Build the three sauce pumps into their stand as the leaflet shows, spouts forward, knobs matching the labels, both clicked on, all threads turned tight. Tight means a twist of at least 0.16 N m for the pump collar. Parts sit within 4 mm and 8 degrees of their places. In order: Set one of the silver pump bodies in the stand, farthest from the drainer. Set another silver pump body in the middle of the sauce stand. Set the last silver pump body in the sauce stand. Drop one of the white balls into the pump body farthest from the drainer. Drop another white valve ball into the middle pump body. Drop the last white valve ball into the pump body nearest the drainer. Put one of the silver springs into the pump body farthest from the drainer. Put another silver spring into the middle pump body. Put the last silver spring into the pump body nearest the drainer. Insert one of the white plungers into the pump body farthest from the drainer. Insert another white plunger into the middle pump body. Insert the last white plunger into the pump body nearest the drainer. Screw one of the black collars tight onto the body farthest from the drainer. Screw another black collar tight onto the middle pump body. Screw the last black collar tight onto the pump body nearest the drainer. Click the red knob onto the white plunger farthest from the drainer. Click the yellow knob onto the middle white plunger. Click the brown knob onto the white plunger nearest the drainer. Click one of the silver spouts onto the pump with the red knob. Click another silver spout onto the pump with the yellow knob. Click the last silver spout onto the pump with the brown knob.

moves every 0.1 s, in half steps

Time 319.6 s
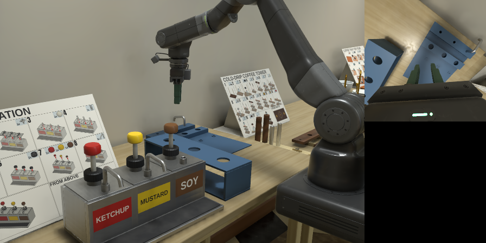C516 R493582603498600500517500599029e546482536

R516534606500556497500
R516536603500554500500
R516536603500554500500
R516536603502552499500
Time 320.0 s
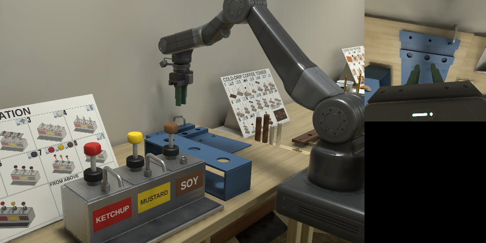C516 R496589624499600499551501586029e543495551

R515540602502548499500
R514542600500530500500
R513542593
R511538570
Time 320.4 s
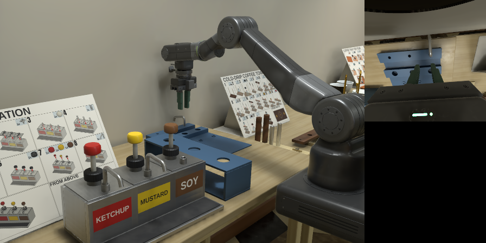C516 R499599647500600499569501572029e540515567

R507528542
R503514518
hold
R499498498
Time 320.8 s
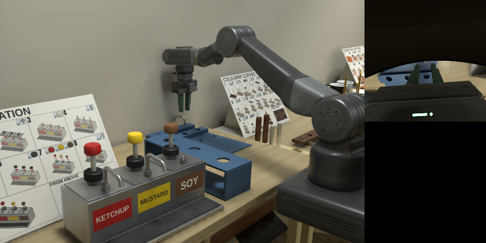C516 R499602651500600499569501572029e540523571

hold
R500502497
R502514496
R502530496
R502548496502498499500
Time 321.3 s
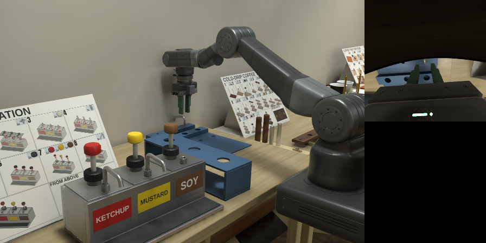C516 R499605651500600500569500572029e540523571

R500556497
R499546496
R502528496
R502512496
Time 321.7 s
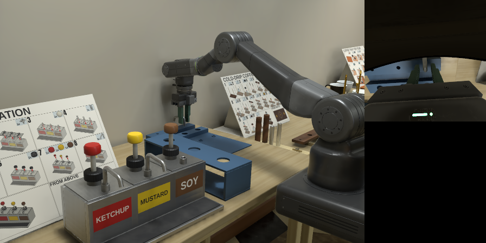C516 R499616651500600500568500573029e539527572

R502504499
hold
R502498499501500502471
hold
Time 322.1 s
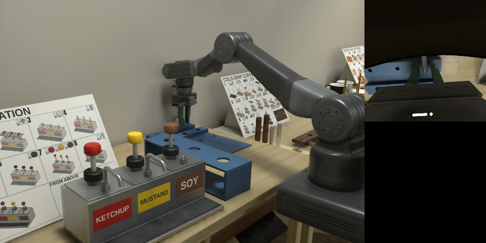C516 R499616651500600500568500573029e539527572

R500496497500500500500
hold
hold
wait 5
R499498496
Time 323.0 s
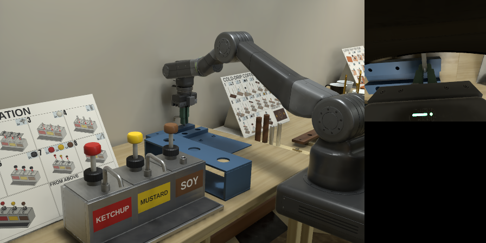C516 R500616651500600500568500573009e539527572

hold
hold
hold
R502496496506500508500
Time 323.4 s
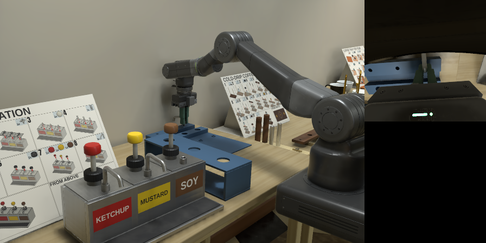C516 R499616651500600501568499573009e539527572

R502492496513500513500
R504474495510500510500
R502454496
R501426494500498500500
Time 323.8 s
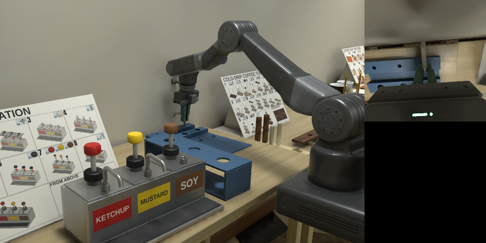C516 R500611650494600507568500573009e541518569

R500404487500494500500
R499406456500476500500
R496422422500456500500
R496436402500444500500
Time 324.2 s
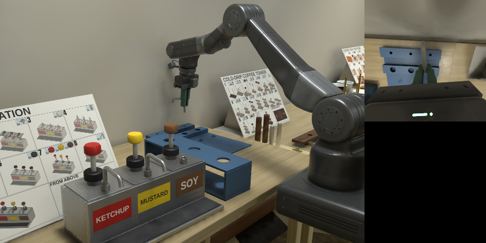C516 R499593642492600506555500584009e545503561

R497442397499442498500
R496446395499440498500
R494448394499440498500
R496452395500440500500
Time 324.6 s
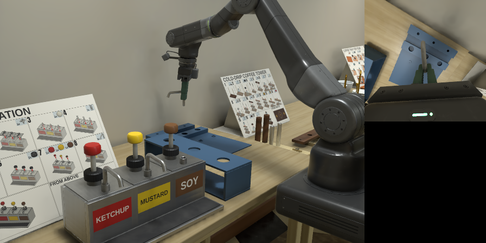C516 R498581619491600502513499599009e549486546

R497452394500440500500
R496454392499438498500
R496454392499438498500
R496456392497438500500
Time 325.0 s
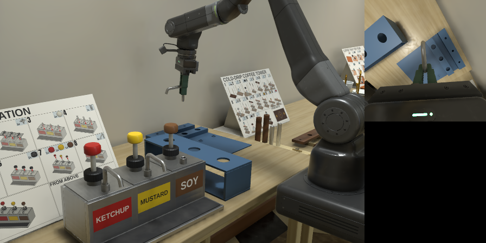C516 R497572597492600498468499595009e554475531

R499456393498438501500
R499458393500438500500
R497458391500438500500
R497460391499438498500
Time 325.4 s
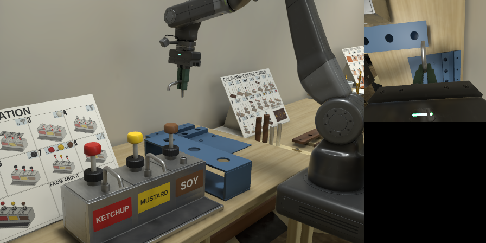C516 R496564576493600495433499574009e561467517

R500462392499438498500
R500464392499436498500
R499464390497436500500
R499466390498436501500
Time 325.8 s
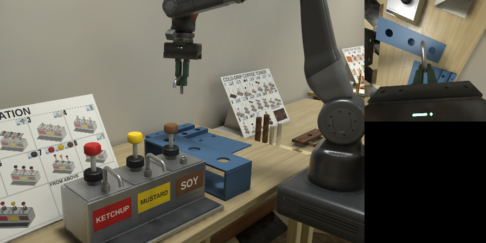C516 R495555550498600492404500529009e568462506

R499466390500436500500
R499468390500438500500
R499472390497438500500
R499476390497436500500
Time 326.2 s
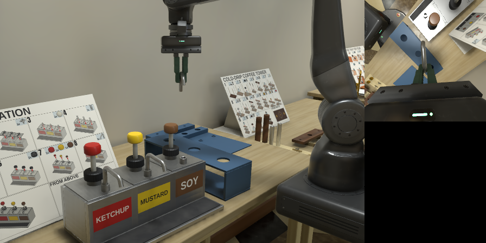C516 R495549526502600492402500482009e575459497

R499478390499434498500
R501482389500434500500
R501490389498440501500
R499506390497462500500
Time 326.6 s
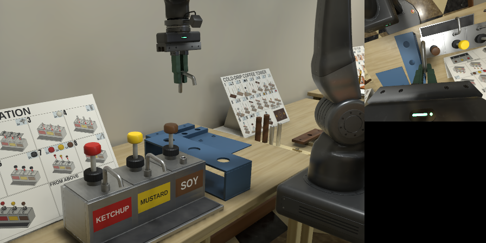C516 R495545505505600494418501443009e578458491

R500524397497486500500
R503560425
R507590460
R507606482
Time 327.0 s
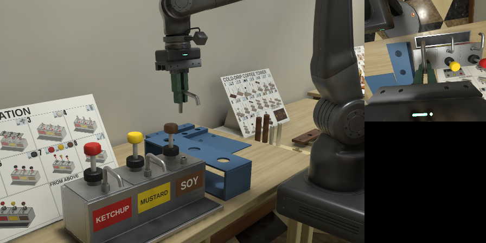C516 R495557486506600494426501433009e575459487

R507604492
R508584497
R506556498
R503526500
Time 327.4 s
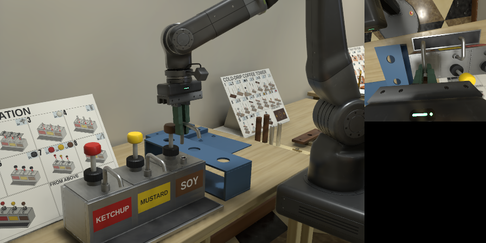C516 R496575484506600494425500434009e567462485

hold
hold
hold
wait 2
R504498505
